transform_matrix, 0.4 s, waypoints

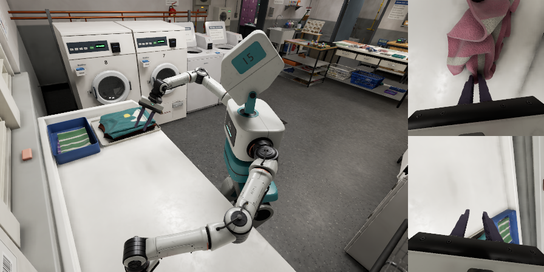R 606 -203 1062, 47 27 -84, 86 6 50, 39. L 531 545 868, 2 3 -100, 65 76 3, 13. Base. Camera 409 855 1731, -13 -81 -57, -99 12 6
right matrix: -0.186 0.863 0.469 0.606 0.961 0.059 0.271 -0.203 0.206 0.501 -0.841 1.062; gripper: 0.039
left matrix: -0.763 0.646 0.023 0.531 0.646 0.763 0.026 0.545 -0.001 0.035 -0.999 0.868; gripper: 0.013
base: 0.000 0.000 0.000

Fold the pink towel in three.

right matrix: -0.032 0.860 0.510 0.574 0.966 -0.104 0.237 -0.219 0.257 0.500 -0.827 1.069; gripper: 0.038
left matrix: -0.762 0.647 0.020 0.524 0.647 0.762 0.024 0.541 0.000 0.032 -0.999 0.908; gripper: 0.007
